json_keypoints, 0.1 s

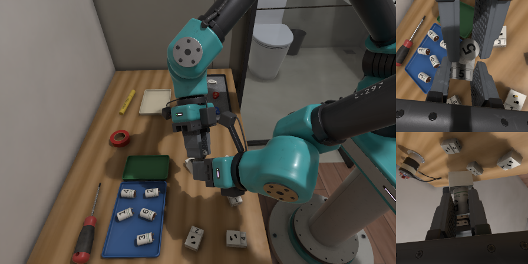R 669 -2 163, 0 66 -75, -69 -54 -48, 20. L 663 37 143, 59 -53 -61, -81 -32 -50, 29. Camera 717 304 552, -10 -68 -73, -99 17 -2
{"right": {"points": [669.1, -81.5, 253.1, 682.4, 9.1, 173.0, 655.1, -12.5, 153.9]}, "left": {"points": [592.2, 100.9, 215.6, 642.8, 29.1, 130.3, 682.4, 44.7, 154.7]}}

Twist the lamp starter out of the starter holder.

{"right": {"points": [676.1, -76.3, 261.4, 674.6, 4.8, 172.5, 662.4, -8.0, 163.2]}, "left": {"points": [592.8, 100.8, 213.8, 655.1, 33.9, 135.4, 671.2, 40.2, 145.4]}}
